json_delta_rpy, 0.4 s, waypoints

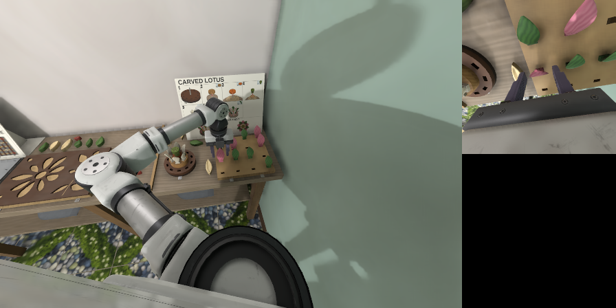R 690 134 863, -5 -1 -100, 31 -95 0, 52. Base. Camera 247 12 1391, 64 10 -76, 16 -99 0

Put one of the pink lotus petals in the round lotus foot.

{"arm": {"position": {"x": -0.8, "y": 0.3, "z": -0.5}, "rotation": {"roll": -0.1, "pitch": 0.0, "yaw": 0.1}, "grip": 0.31}, "base": {"forward": 0.1, "left": 0.3, "turn_left": 0.0}}
